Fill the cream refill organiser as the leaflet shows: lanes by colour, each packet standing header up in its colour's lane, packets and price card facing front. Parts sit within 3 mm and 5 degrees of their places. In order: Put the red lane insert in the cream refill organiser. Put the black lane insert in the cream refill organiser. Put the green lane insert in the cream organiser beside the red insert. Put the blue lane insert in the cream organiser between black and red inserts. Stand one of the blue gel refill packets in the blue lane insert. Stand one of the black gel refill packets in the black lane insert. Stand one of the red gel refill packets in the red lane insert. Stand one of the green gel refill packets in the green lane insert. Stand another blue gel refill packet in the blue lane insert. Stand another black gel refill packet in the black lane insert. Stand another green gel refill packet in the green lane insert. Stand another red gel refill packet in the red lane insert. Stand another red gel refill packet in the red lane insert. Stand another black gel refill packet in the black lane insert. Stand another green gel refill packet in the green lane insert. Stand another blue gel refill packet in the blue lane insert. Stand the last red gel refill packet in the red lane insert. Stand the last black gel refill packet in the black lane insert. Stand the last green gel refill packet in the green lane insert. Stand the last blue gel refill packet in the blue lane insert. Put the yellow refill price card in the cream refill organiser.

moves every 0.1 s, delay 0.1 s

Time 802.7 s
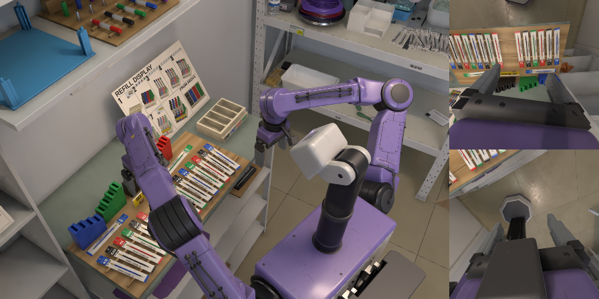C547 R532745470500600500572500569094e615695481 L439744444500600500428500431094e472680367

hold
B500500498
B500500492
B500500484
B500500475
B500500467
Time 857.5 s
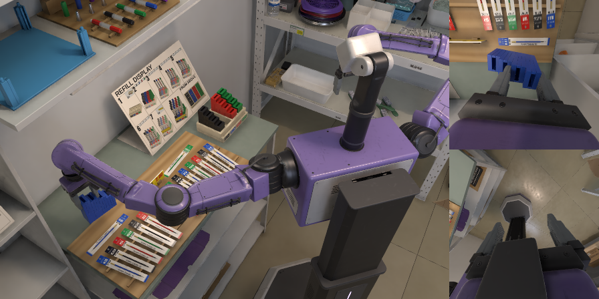C547 R609745550500600500596500527094e687695520 L387773451500600499430499429053e461731414

L536492555501513499500
L537492556501514499500
L537491556501514499500
L537491556500514500500
L537491556500514500500
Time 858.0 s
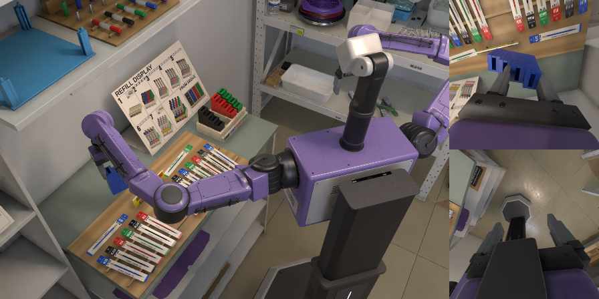C547 R609745550500600500596500527094e687695520 L404769477500600500416500446053e460731416

L536492555500514500500
L536491555501513499500
L536491555501513499500
L536491555501513499500
L536492555500514500500
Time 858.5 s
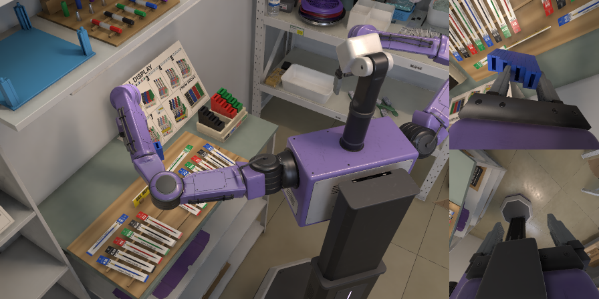C547 R609745550500600500596500527094e687695520 L422765503500600500406500466053e456734429

L536491555500514500500
L537491555500514500500
L536491555501513500500
L536491555501513500500
L536491555501513500500e508492550
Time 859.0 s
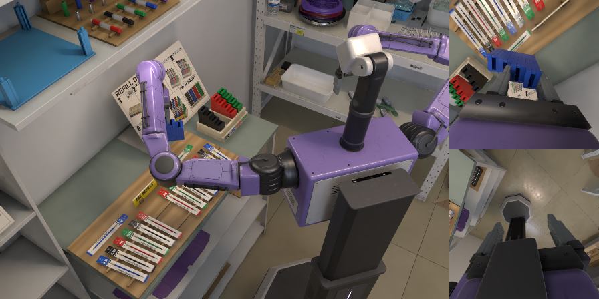C547 R609745550500600500596500527094e687695520 L439761529500600500401500487053e454737451

L536491555500514500500e512489549
L536491554500514500500
L537491554501514500500
L537491554501515500500
L539493552501517500500
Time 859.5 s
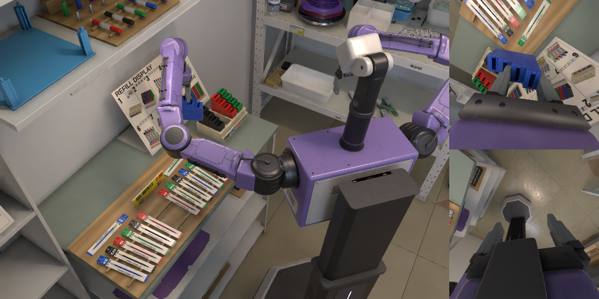C547 R609745550500600500596500527094e687695520 L456756555501600499401501510053e460732475

L541495549501520500500
L544499545501523501500
L544503541501524500500
L538513533501521500500
L529524525501517500500
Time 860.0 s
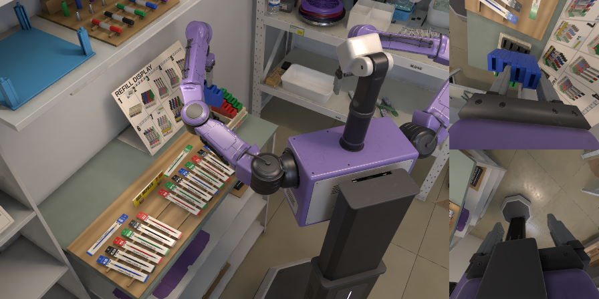C547 R609745550500600500596500527094e687695520 L476756577500600499410501543053e474728496

L517538514501511500500
L507547507
L501547502
L500540500
L500527499
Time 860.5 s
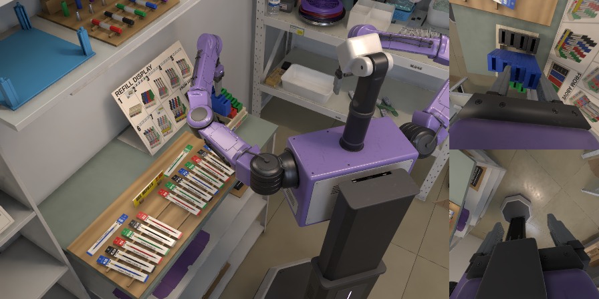C547 R609745550500600500596500527094e687695520 L482774582500600500416500554053e478737501

L500516499
L500507499
hold
L500501500
hold
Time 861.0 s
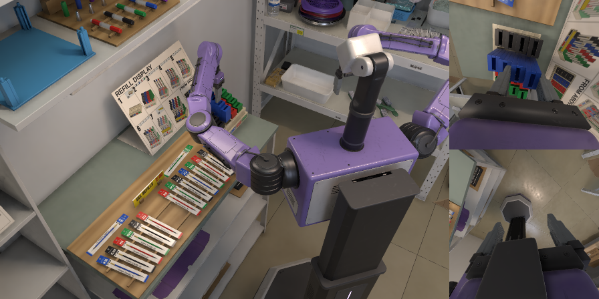C547 R609745550500600500596500527094e687695520 L482780582500600500416500554053e477741500

hold
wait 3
L500501499
L501503499
L501505499
L501506499499501500500
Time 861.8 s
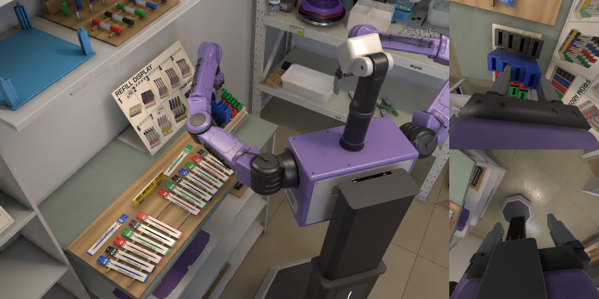C547 R609745550500600500596500527094e687695520 L482781582500600500416500554053e477742500

L501507499
L501506500
L500504500
hold
hold
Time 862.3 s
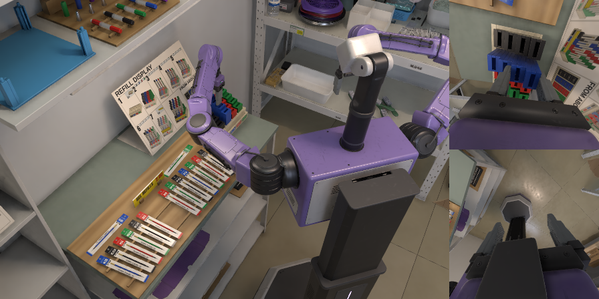C547 R609745550500600500596500527094e687695520 L482783582500600499416500555053e477743500

hold
L500503500
L500507500
L500512500
L500515500
L500516500
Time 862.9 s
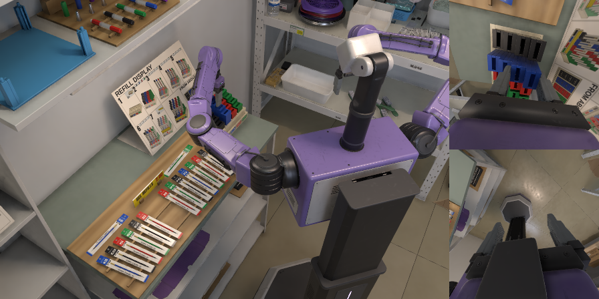C547 R609745550500600500596500527094e687695520 L482786582500600499416500555053e477744499

L500515500
L500510500
L500506499501500500510
hold
hold
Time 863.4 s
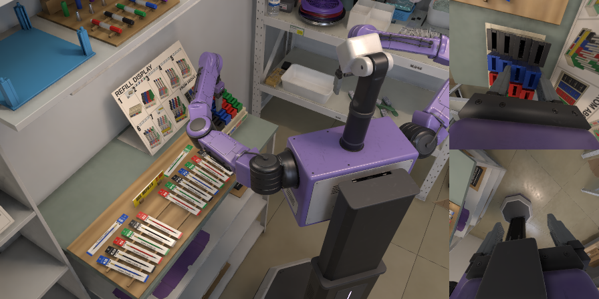C547 R609745550500600500596500527094e687695520 L482792582500600499416500555061e477748499

L500500500
hold
hold
hold
L500496500
L500492500
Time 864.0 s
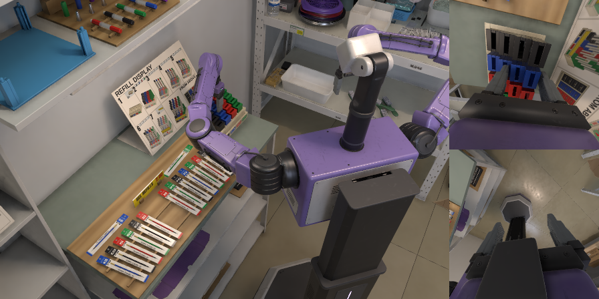C547 R609745550500600500596500527094e687695520 L482792582500600500416500555063e477748499

L501484500
L502477499
L504468496
L506463495
L507463493
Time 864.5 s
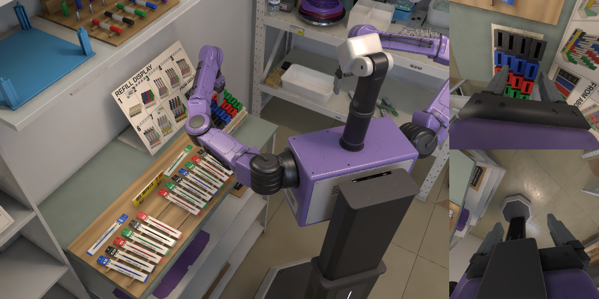C547 R609745550500600500596500527094e687695520 L483782581500600500416500555063e476744499

L507468493
Re500500501 L506477494e499492500
L505485496
hold
hold
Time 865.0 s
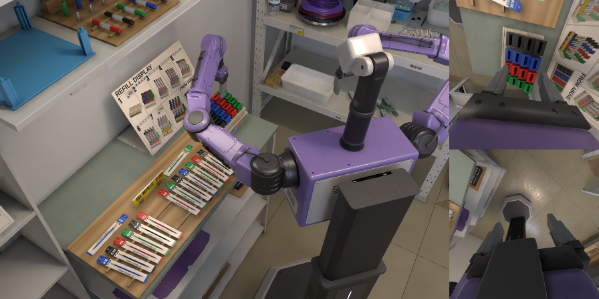C547 R609745550500600500596500527094e687695520 L486770578500600500416500555063e476738498

L500499500
hold
hold
B500500501
B497500511
B492500528
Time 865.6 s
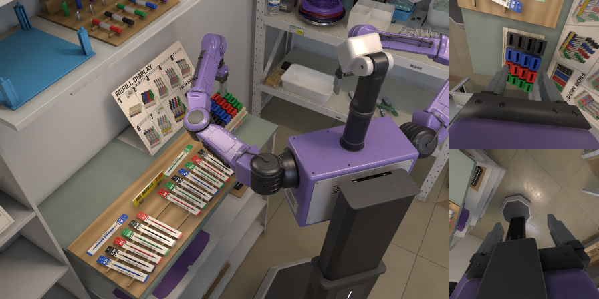C547 R609745550500600500596500527094e687695520 L486770578500600500416500555063e476737498

L498500498 B487499545
R497498497 L497499496500499499500 B484499552
B485499547
B490500533
R503501502 B496500515
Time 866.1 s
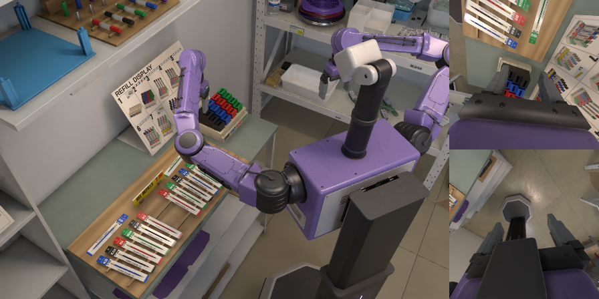C547 R593745544500600500591500542094e677695528 L467770552501600500408501540063e471737474

L504501505
hold
hold
hold
hold
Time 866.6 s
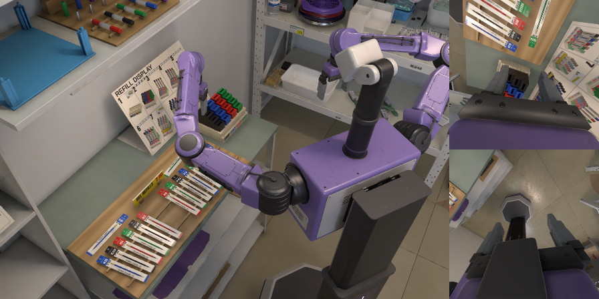C547 R593745545500600500590500543094e675695529 L467770551501600499408501539063e471737471

hold
hold
L502502500501504500469
L503503498502508499500
L506506495503516498500
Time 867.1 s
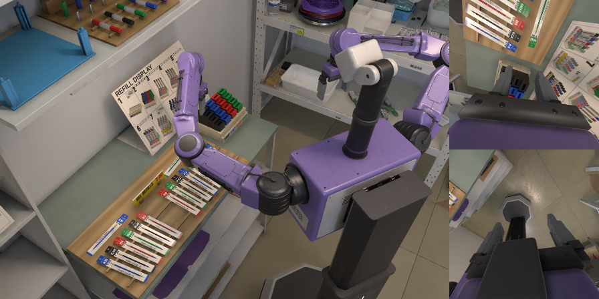C547 R593745545500600500590500543094e675695529 L468770551501600500409500541034e471737470

L509509493504523497500
L513513492505531496500
L516514491506536494500
L517516489506539493500
L517517487505539492500
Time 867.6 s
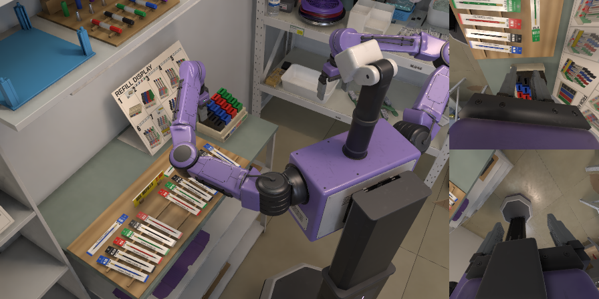C547 R593745545500600500590500543094e675695529 L473775548509599506436501577032e467742464

L518518487504540491500
L519520487503540490500
L519524486502540490500
L518528485501540490500
L518531484499540491500
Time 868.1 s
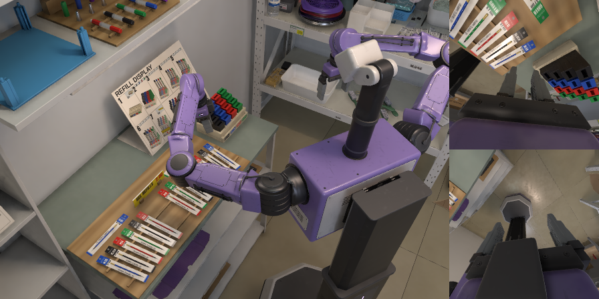C547 R593745545500600500590500543094e675695529 L482785541526597500497501600032e465747459

L517532484498540491500e505508507
L516532485497538492500
L515532486497535492500
L511529488497528494500
L508525490498521496500
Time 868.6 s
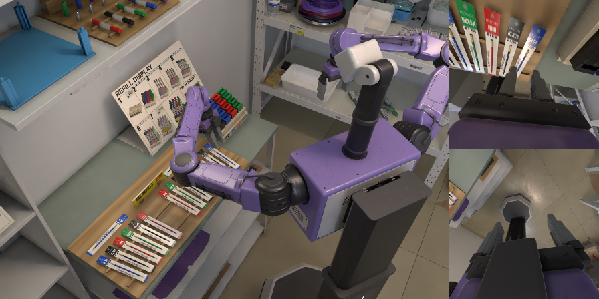C547 R593745545500600500590500543094e675695529 L489800534533592478555501583032e467750462

L504518494499512498500
L503512497
L501506499
L500503500500500500500
hold
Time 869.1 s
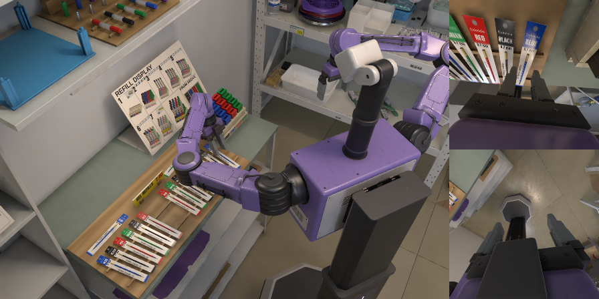C547 R593745545500600500590500543094e675695529 L491807532531591472567500574032e468751464

hold
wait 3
L501501500500501500500
L501502499
L501505499
L501507499
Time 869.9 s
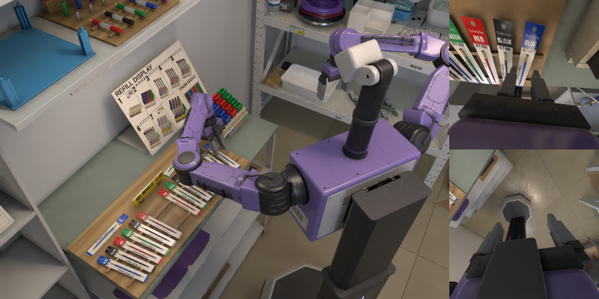C547 R593745545500600500590500543094e675695529 L491808532531591471568500574032e468752464

L502509499
L502509500500501500500
L501508500
L500506500
hold
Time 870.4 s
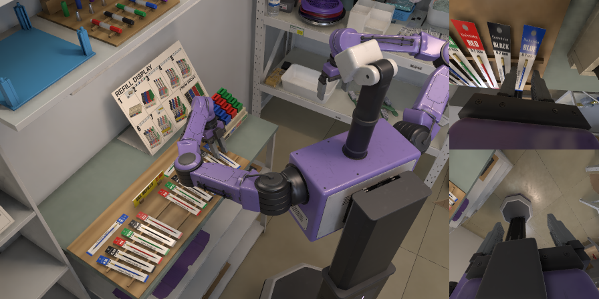C547 R593745545500600500590500543094e675695529 L491812532531591471568500573032e469753465

hold
L500500500
L500500500500500500483
hold
hold
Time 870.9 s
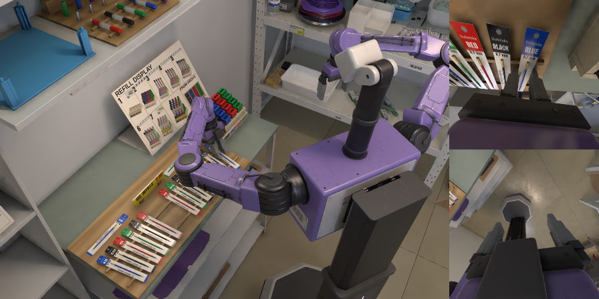C547 R593745545500600500590500543094e675695529 L491812532531591471568500573024e469754464

hold
L500498500
L501494500
L500489500
L500485500
L500485499
L500486499
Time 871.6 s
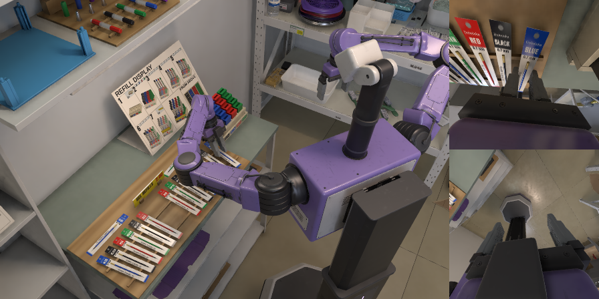C547 R593745545500600500590500543094e675695529 L491809532531591471568500573024e469752464

L500490500
hold
hold
hold
L500496503502500502500
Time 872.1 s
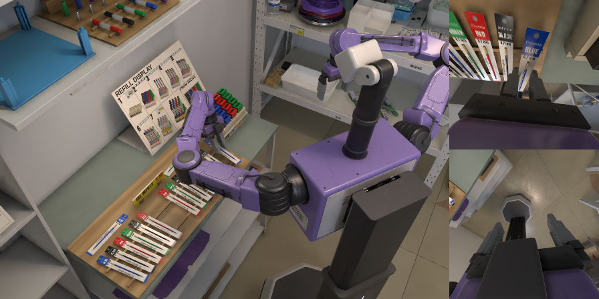C547 R593745545500600500590500543094e675695529 L492805532531591471568500573024e468750464

L499490507505499505500
L498481515509498510500
L497473522512498515500
L497465529516498519500
L496459533519497522500e501483505
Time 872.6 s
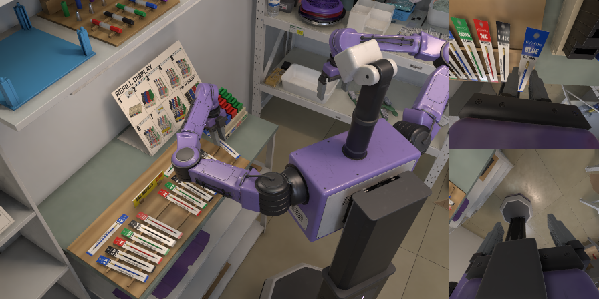C547 R592745545500600500590500543094e675695529 L491797538518597483567501575024e468747464

L495456535521497524500e503483508
L495456535521497524500
L495458535520497524500
L495462535520497525500
L495467535520497525500
